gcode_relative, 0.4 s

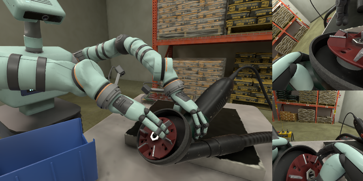R 714 -10 886, 30 58 -76, 91 -41 5, 68, tips 13 -1 104, 18 79 105, 4 79 105. L 773 90 838, 8 -4 -100, -95 30 -8, 55, tips 0 -6 103, 21 -73 106, 5 -75 105. Camera 857 -287 1066, -54 79 -27, 83 56 -3

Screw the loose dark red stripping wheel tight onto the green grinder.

T1 G91 G1 X-3.7 Y-3.7 Z1.5 A-4.4 B-7.1 C9.4 S80.6
T1 M100 (thumb) 0.0 -7.0 -1.0
T1 M100 (index) 0.0 7.4 -1.0
T1 M100 (middle) 0.0 7.4 0.0
T2 G91 G1 X0.0 Y-0.1 Z0.0 A0.0 B0.0 C0.0 S40.8
